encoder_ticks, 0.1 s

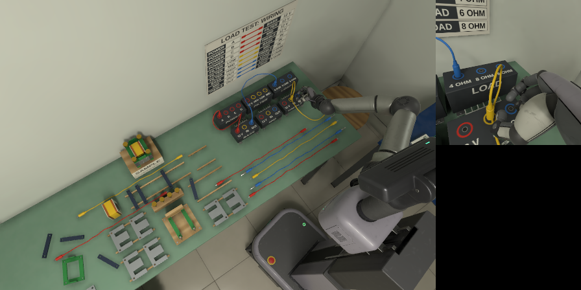R joints 119 74 23 102 10 35 -15, 536 -390 81, 59 31 -74, 46 -89 0, 9, tips 15 24 91, 15 55 92, 5 36 63, -8 34 56. Torso joints 797. Base. Camera 232 446 1329, 28 -28 -92, -69 -72 1
3407,2889,2308,3209,2160,2443,1872,9,15,24,91,15,55,92,5,36,63,-8,34,56,797,0,0,2048

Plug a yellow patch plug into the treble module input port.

3389,2885,2316,3205,2144,2444,1891,9,15,24,91,15,54,91,5,36,63,-8,34,56,797,0,0,2048
